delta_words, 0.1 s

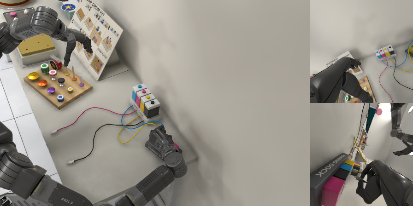R 121 1061 874, 33 33 88, -92 -8 38, 0, tips 18 35 106, 19 55 108, 7 45 62, -10 43 55, -22 42 50. L -228 798 1007, 0 100 0, -64 0 -77, 96, tips 15 12 123, 21 -106 124, 4 -106 125, -13 -107 122, -28 -104 102. Base. Camera 1160, 6 71 70, 100 -8 0

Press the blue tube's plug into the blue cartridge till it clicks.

R left 1 down 10 near 1 tipright 7t501510495i502490494m500500500r500500500l500500500 L right 0 B500500500
